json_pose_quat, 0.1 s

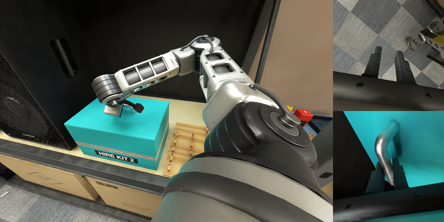R 479 -349 1047, 53 -49 -69, -23 70 -67, 16. L 263 420 1052, 19 -18 -97, -69 -73 0, 26. Base. Head -58 37. Camera 86 -75 1342, 42 -68 -60, -85 -53 0
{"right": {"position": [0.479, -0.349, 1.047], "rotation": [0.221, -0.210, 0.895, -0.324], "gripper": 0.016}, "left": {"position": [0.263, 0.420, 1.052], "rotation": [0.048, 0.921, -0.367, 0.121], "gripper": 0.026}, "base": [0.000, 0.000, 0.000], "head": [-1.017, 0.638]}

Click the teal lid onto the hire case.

{"right": {"position": [0.478, -0.348, 1.041], "rotation": [0.221, -0.210, 0.895, -0.326], "gripper": 0.000}, "left": {"position": [0.263, 0.421, 1.051], "rotation": [0.049, 0.921, -0.368, 0.120]}, "head": [-1.015, 0.637]}
